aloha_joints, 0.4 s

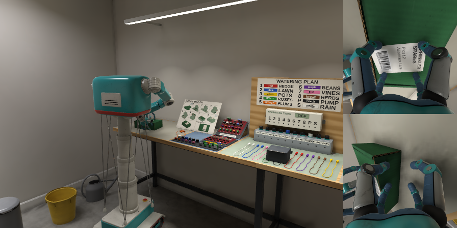R joints 67 7 -108 103 18 -92 -11, 353 2 892, 69 2 -72, -54 67 -50, 59, tips 0 -36 123, 37 0 124, 0 36 123, -37 0 123. L joints 63 22 -70 81 -114 84 119, 453 62 934, 1 -1 -100, 64 77 0, 96, tips 0 55 123, 55 0 123, 0 -55 123, -55 0 123. Torso joints 585. Base. Camera -1503 -1261 1454, 86 47 -20, 48 -88 -2
[1.096, 0.392, -1.227, 1.418, -1.992, 1.465, 2.071, 0.76, 0.000, 0.055, 0.123, 0.055, 0.000, 0.123, 0.000, -0.055, 0.123, -0.055, 0.000, 0.123, 1.170, 0.127, -1.882, 1.792, 0.322, -1.604, -0.190, 0.47, 0.000, -0.036, 0.123, 0.037, 0.000, 0.124, 0.000, 0.036, 0.123, -0.037, 0.000, 0.123, 0.585, 0.000, 0.000, 0.000]

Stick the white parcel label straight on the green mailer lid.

[1.102, 0.432, -1.199, 1.465, -1.957, 1.475, 2.052, 0.54, 0.000, 0.042, 0.123, 0.038, 0.000, 0.123, 0.000, -0.039, 0.123, -0.039, 0.000, 0.123, 1.159, 0.112, -1.886, 1.825, 0.317, -1.652, -0.173, 0.28, 0.000, -0.025, 0.123, 0.025, 0.000, 0.122, 0.000, 0.025, 0.123, -0.025, 0.000, 0.123, 0.585, 0.000, 0.000, 0.000]
